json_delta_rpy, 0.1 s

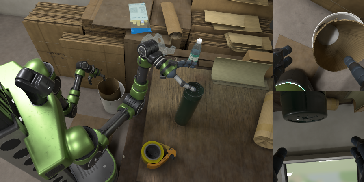R 630 -269 1084, 68 -68 -28, 71 71 0, 123, tips 0 -71 145, 12 70 147, -12 70 147. L 452 453 426, 8 1 -100, 90 -43 7, 100, tips 0 59 146, 12 -58 147, -12 -58 147. Camera 78 -581 1781, 35 46 -82, 81 -59 2

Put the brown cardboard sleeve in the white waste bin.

{"done": true}
